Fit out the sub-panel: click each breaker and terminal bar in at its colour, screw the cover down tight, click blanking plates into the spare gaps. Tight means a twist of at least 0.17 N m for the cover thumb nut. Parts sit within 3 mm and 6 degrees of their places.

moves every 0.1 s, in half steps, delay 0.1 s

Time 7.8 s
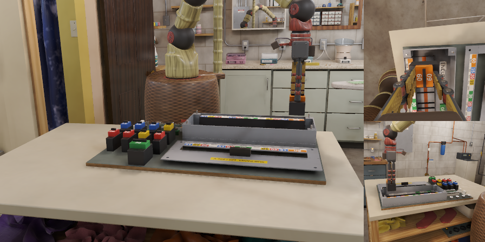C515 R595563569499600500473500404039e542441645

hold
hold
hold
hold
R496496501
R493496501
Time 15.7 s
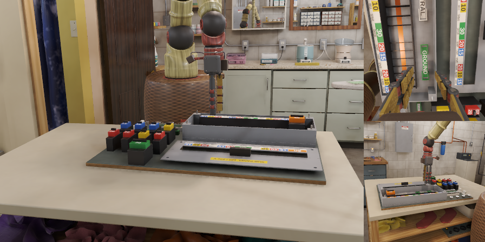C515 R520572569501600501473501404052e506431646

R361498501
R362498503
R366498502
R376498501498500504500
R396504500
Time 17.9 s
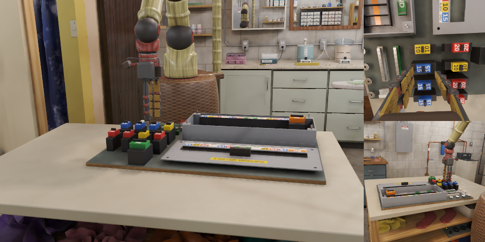C515 R469576570500600500473500404052e483433644

R503532503499500498483
R503530503
R500520503500500500478
R500508503
hold
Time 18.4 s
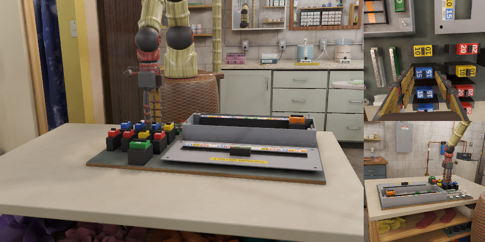C515 R469584570500600501473501404051e483437640

hold
hold
hold
hold
hold
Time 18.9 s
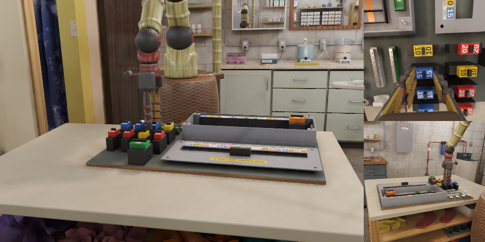C515 R469584570500600501473501404039e483437640

R501494502
R501480502
R501462502
R501432502
R508410506
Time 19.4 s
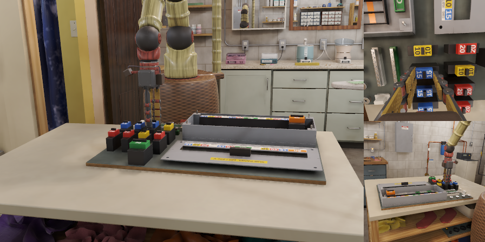C515 R469580570500600500473500404039e483434643

R539400504
R579410504
R612438503
R630464503
R637484506
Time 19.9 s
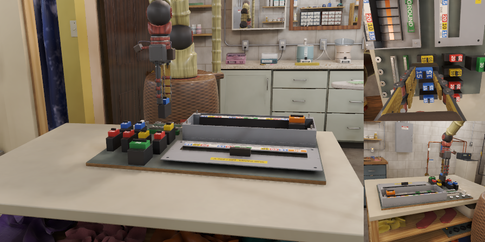C515 R486560570499600500473500404039e493425653

R637492506
R636496507
R636496507
R636496507
R634498505
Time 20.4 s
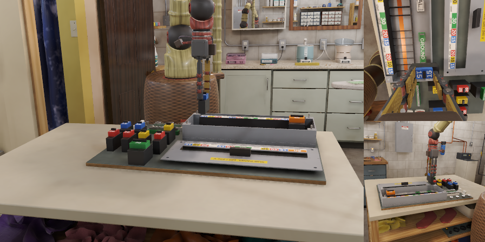C515 R520559571499600500473500404039e507425653

R636498504
R636498504499500496500
R636496504
R633496507
R629496505
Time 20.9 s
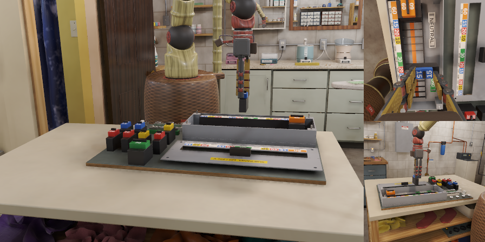C515 R554559572499600500473500404039e522429651

R623498504
R606502503
R585506502
R552512503
R527516504
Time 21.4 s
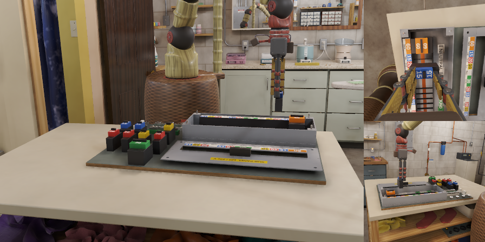C515 R581560572499600500473500404039e534435649

R508512504
R501502502
hold
hold
hold
